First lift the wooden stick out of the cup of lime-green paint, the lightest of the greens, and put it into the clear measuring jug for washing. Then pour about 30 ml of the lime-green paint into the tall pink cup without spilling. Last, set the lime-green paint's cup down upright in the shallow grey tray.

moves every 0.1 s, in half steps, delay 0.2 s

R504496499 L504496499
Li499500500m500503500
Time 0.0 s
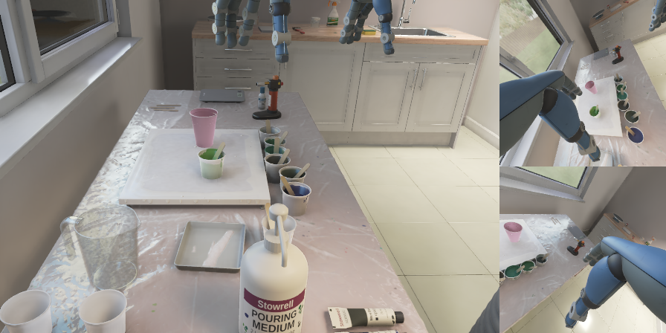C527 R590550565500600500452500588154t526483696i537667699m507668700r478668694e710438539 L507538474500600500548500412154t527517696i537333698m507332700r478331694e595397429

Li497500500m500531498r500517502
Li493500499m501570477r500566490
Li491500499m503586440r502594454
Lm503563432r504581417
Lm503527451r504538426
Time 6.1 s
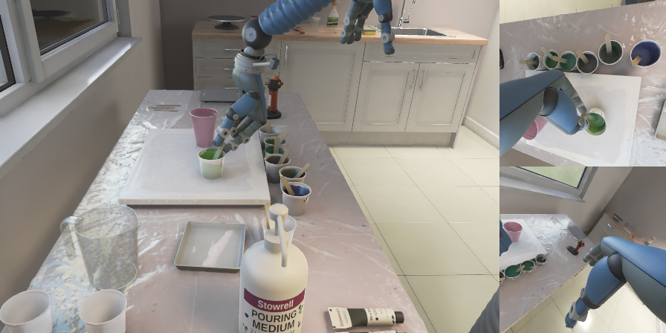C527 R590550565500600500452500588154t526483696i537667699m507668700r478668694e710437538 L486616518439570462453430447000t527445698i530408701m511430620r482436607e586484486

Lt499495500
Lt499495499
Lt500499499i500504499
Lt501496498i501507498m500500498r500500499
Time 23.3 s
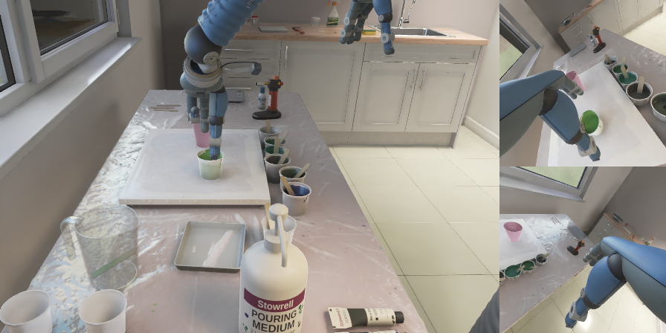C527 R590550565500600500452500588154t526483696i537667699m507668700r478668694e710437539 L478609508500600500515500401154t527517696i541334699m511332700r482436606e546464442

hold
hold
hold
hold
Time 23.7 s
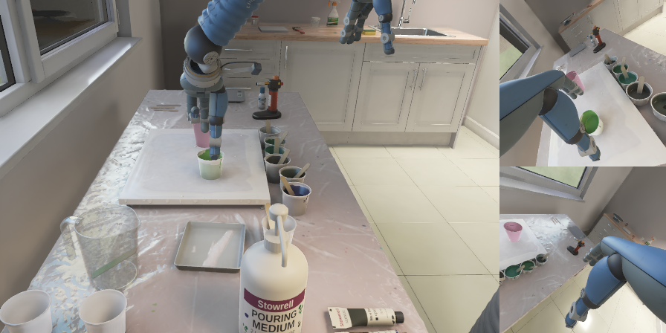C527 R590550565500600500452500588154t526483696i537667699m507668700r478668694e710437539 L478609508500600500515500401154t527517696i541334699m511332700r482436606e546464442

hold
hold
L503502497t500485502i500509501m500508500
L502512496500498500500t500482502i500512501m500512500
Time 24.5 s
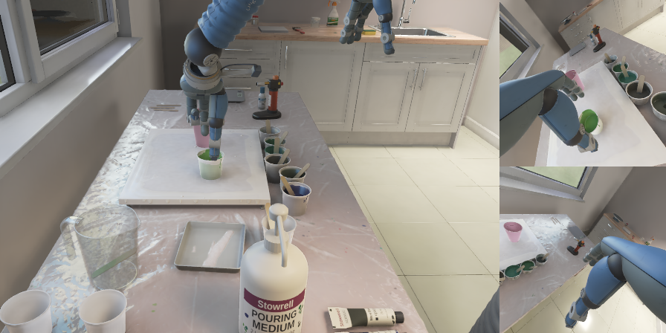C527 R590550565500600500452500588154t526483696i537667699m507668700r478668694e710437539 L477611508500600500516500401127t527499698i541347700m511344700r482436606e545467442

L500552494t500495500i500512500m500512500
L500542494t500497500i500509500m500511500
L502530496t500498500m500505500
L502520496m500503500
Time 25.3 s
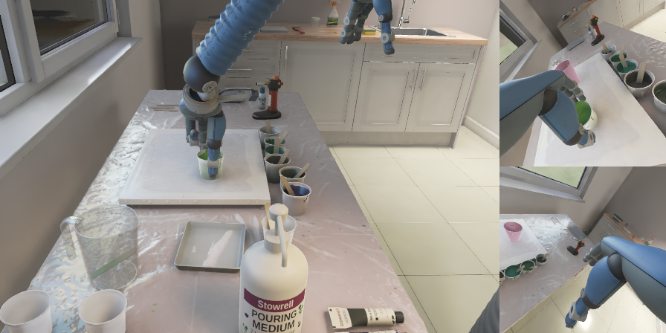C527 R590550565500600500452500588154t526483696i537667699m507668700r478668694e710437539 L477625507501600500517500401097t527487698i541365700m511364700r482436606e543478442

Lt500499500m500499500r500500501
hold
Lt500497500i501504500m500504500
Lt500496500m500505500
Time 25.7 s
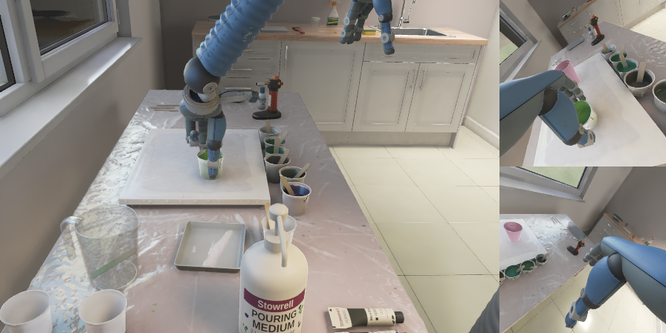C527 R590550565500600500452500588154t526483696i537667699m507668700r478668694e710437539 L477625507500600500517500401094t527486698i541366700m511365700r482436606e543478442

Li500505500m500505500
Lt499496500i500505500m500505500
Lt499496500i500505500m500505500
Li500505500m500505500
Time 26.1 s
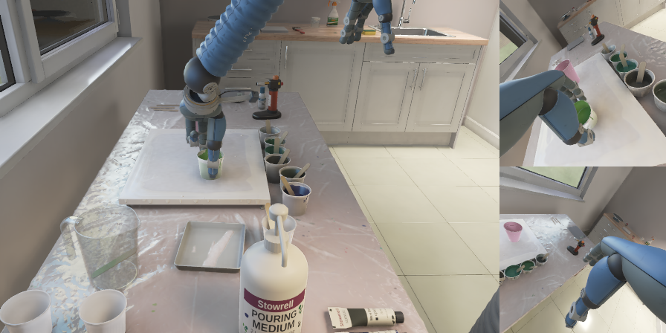C527 R590550565500600500452500588154t526483696i537667699m507668700r478668694e710437539 L477625507500600500517500401086t527482698i542370700m511370700r482436607e543478442

Lt500496500i500505500m500505500
Lt500496500i500505500m500505500
Lt500496500i500505500m500505500
Lt500496500i500506500m500505500
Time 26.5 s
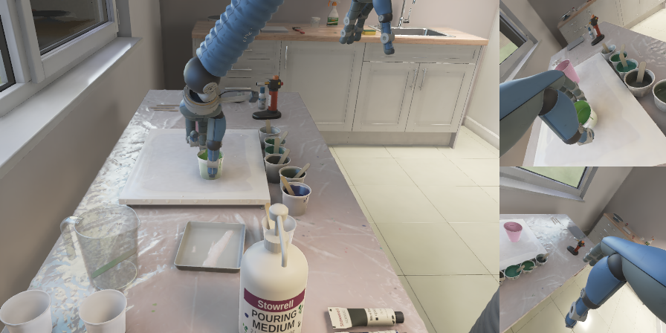C527 R590550565500600500452500588154t526483696i537667699m507668700r478668694e710437539 L477625507500600500517500401076t526478698i542376700m511376700r482436607e543478442

Lt500496500i500506500m500505500
Lt500495500i500506500m500505500
Lt500495500i500506500m500505500
Lt500498500i500501500m500501500
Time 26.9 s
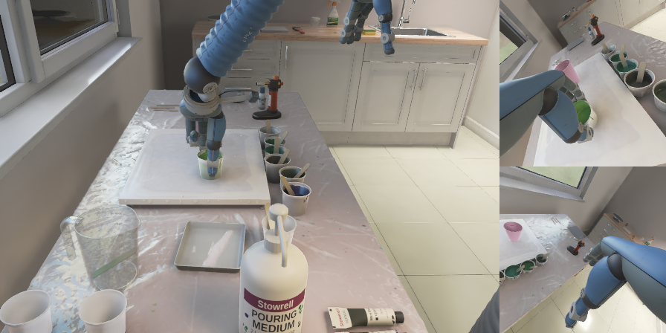C527 R590550565500600500452500588154t526483696i537667699m507668700r478668694e710437539 L477625507500600500517500401065t526473698i542383700m511382700r482436607e543478442

Lt501494499i499502499m500502499r500500498
Lt501489499i499504499m500503499r500500495
Lt501489498i499505499m500504498
Lt501488498i500507499m500506498r500500495
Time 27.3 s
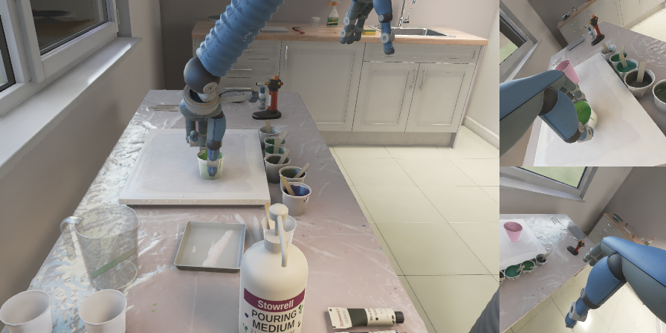C527 R590550565500600500452500588154t526483696i537667699m507668700r478668694e710437539 L477625507500600500517500401062t526472698i542385700m511384700r482436606e543478442

Lr500500495
Lt500489499i500507499m500506499
Li499507499r500499496
Lr500499496
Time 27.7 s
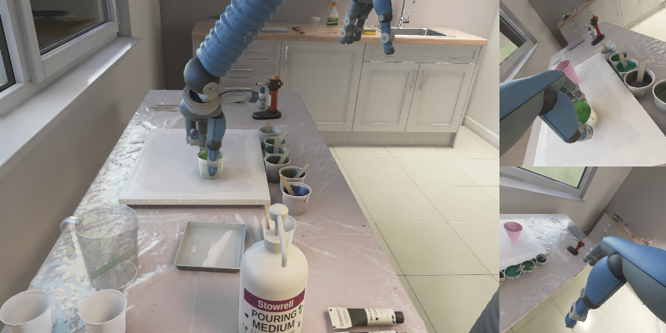C527 R590550565500600500452500588154t526483696i537667699m507668700r478668694e710437539 L477625507500600500517500401060t527470698i542385700m511384699r482435599e543478442

hold
Lr500499496
hold
Lr500498497
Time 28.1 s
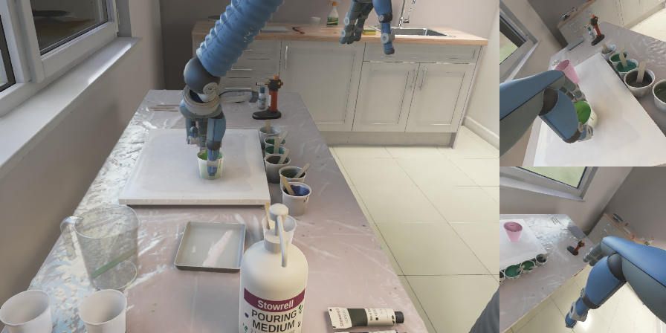C527 R590550565500600500452500588154t526483696i537667699m507668700r478668694e710437539 L477625507500600500517500401059t526471698i542386700m511385699r482434594e543478442

hold
Lr499498498
hold
hold
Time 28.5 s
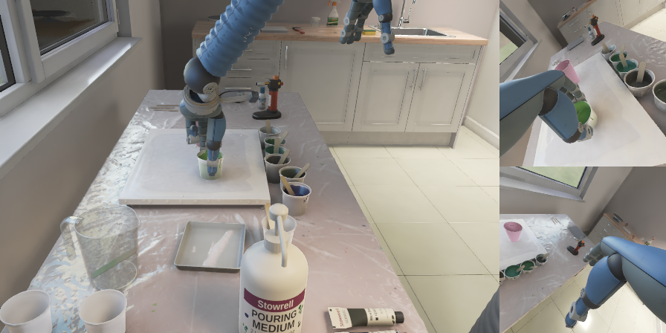C527 R590550565500600500452500588154t526483696i537667699m507668700r478668694e710437539 L477625507500600500517500401059t526471698i542386700m511385699r482432591e543478442

hold
hold
hold
hold
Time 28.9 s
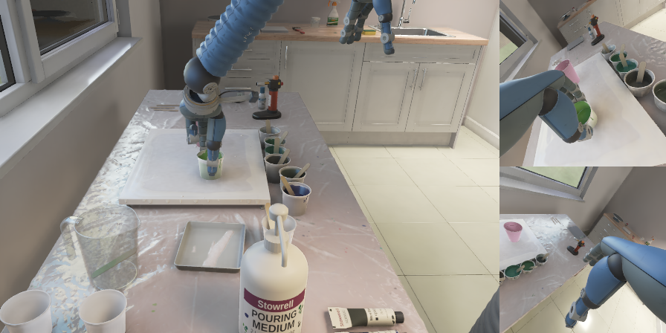C527 R590550565500600500452500588154t526483696i537667699m507668700r478668694e710437539 L477625507500600500517500401059t526471698i542386700m511385699r481431590e543478442

L503488497
L503478497e507512515
L503462497e509500516
L504446499
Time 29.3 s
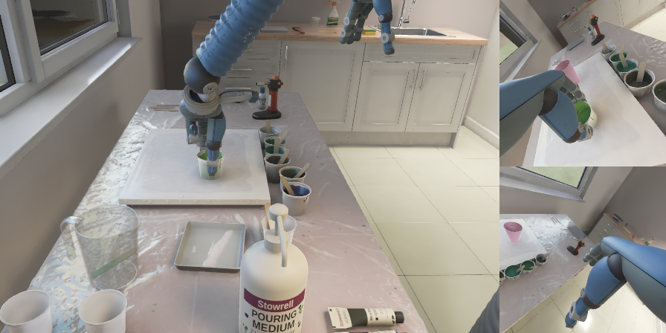C527 R590550565500600500452500588154t526483696i537667699m507668700r478668694e710437539 L477625507500600500517500401059t526471698i542386700m511385699r481431590e543477442

L503428503
L498412507498498501500
L491404523497498505500
L482402541498496510500
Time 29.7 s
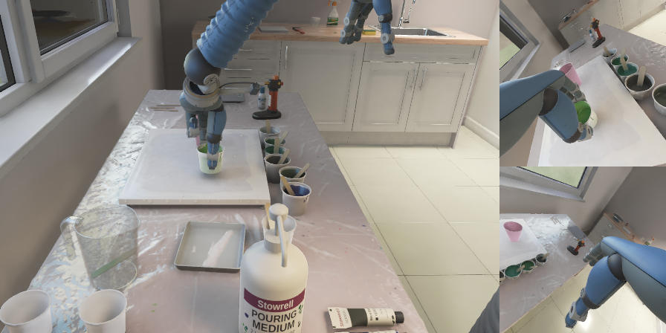C527 R590550565500600500452500588154t526483696i537667699m507668700r478668694e711438539 L477617508500600500517500401059t526471698i542386700m511385699r481431590e545469441

L475412563496494514500e540484560
L466426581494492518500e545506575
L463440593494492521500e549526587
L462450597494492524500e549540587
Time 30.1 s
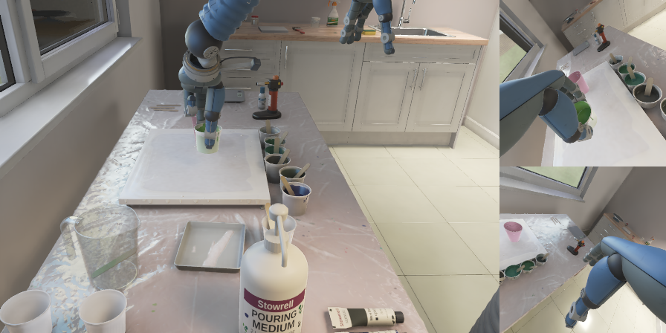C527 R590550565500600500452500588154t526483696i537667699m507668700r478668694e710437539 L472602516494600499520500402059t526471698i542386700m511385699r481431590e550461447

L461456600495492525500e550550581
L463458602496492529500t502488499e551558583
L465462605494494531500
L469468607494496534500
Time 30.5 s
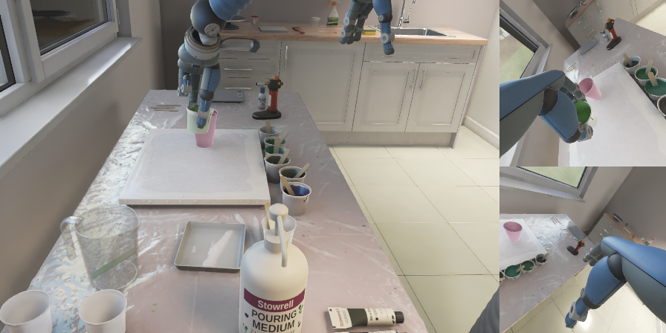C527 R590550566500600500452500588154t526483696i537667699m507668700r478668694e710437539 L465596529484599495524499403059t526471698i542386700m511385699r481431590e558464459

L474474603494498534500
L480480598494498534500
L484484584494500531500
R503496497 L489488571496500527500
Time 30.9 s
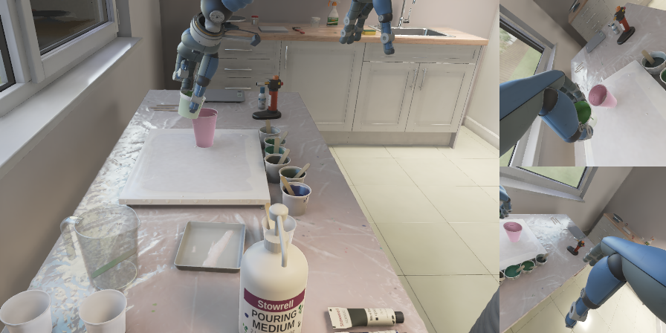C527 R590550566500600500452500588154t526483696i537667699m507668700r478668694e710437539 L458591547468594489527498404059t527471698i542386700m511385699r481431590e566473470

L494490552498502523500
L498492535499502517500
hold
L502494506
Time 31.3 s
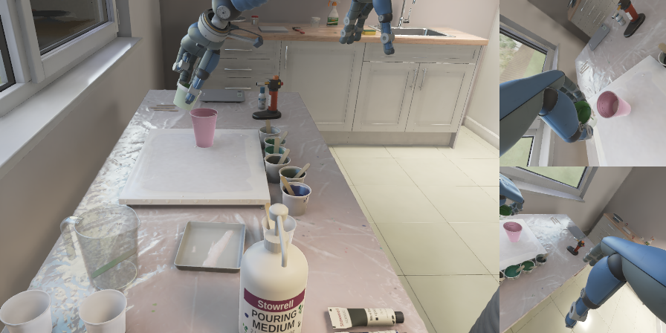C527 R590550565500600500452500588154t526483696i537667699m507668700r478668694e710437538 L455590556458590487527498404059t527471698i542386700m511385699r481431590e571482476

hold
L505494496503500503500
L505494493
hold
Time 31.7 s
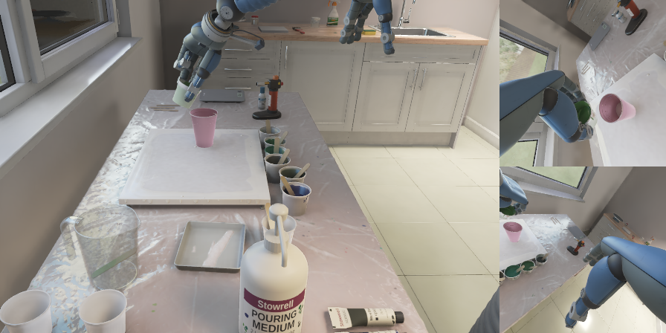C527 R590550565500600500452500588154t526483696i537667699m507668700r478668694e710437538 L455590559455588487527499404059t527471698i542386700m511385699r481431590e572484477

hold
hold
hold
hold
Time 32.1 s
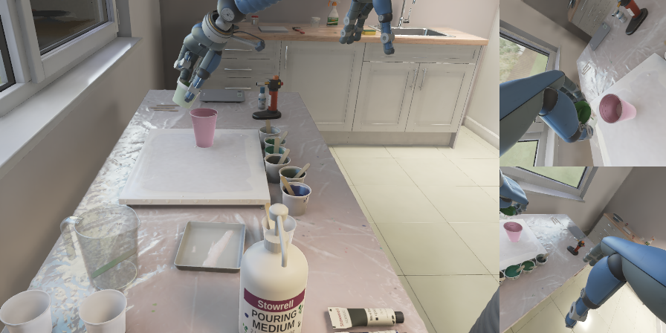C527 R590550565500600500452500588154t526483696i537667699m507668700r478668694e710437538 L455590559455588487527500404059t527471698i542386700m511385699r481431590e572483477

hold
hold
hold
hold
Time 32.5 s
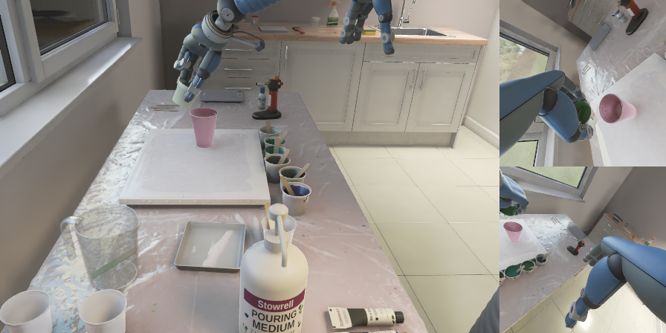C527 R590550565500600500452500588154t526483696i537667699m507668700r478668694e710437538 L455590559455588487527500404059t527471698i542386700m511385699r481431590e572483477

L506494492500500506500
L508498491497500513500t500489498i500506499
L511506491495500522500
L514514491492500531500
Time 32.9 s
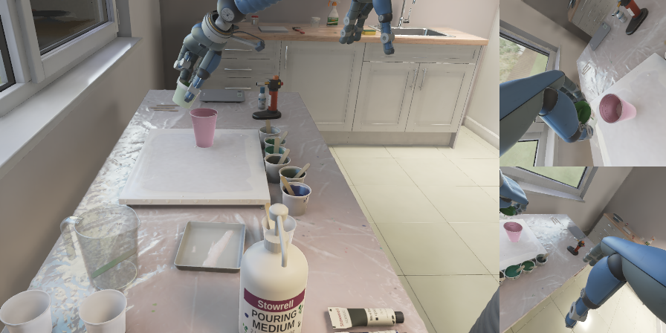C527 R590550565500600500452500588154t526483696i537667699m507668700r478668694e710437538 L455590559454588487527500404059t527471698i542386700m511385699r481431590e573482477

L514516491491498536500
L515516490490498537500
L514514488489500540500
L515510487488500539500
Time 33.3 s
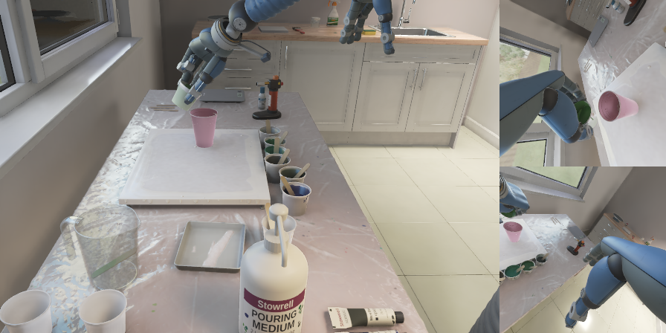C527 R590550565500600500452500588154t526483696i537667699m507668700r478668694e710437538 L455593559441579484527500404059t526471698i542386700m511385699r481431590e578481481

L515508487488500539500e562570542
L515506487488500539500e569582542
L518504490488500536500e565586537
L517504489490500532500e560588531
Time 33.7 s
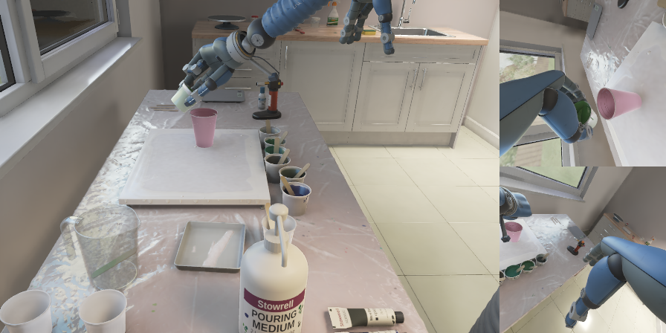C527 R590550565500600500452500588154t526483696i537667699m507668700r478668694e710437538 L456595559426564479527501404059t526471698i542386700m511385699r481431590e586486486

L515502487492500525500e542572519
L514498488495500519500
L511496488496500514500
hold
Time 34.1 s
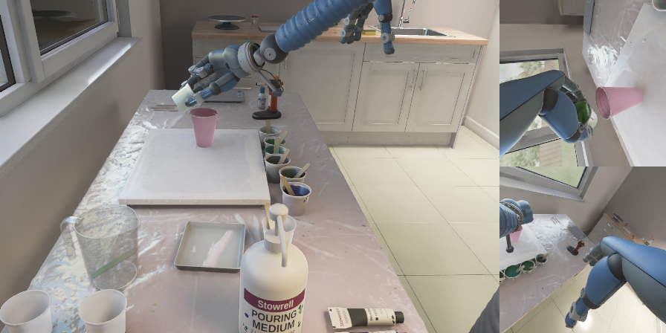C527 R590550565500600500452500588154t526483696i537667699m507668700r478668694e710437538 L457595559417550477527500404059t526471698i542386700m511385699r481431590e594494491

hold
hold
hold
hold
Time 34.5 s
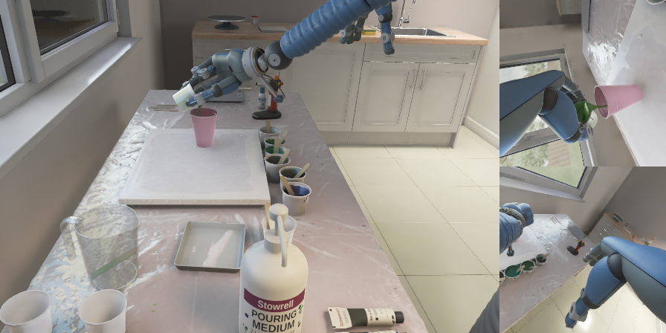C527 R590550565500600500452500588154t526483696i537667699m507668700r478668694e710437538 L457595559415546476527500404059t526471698i542386700m511385699r481431590e596496492

hold
hold
hold
hold
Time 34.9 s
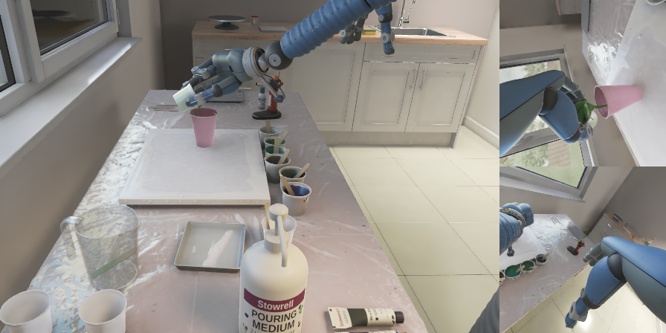C527 R590550565500600500452500588154t526483696i537667699m507668700r478668694e710437538 L457595559415546476527500404059t526471698i542386700m511385699r481431590e596496492

hold
hold
hold
hold
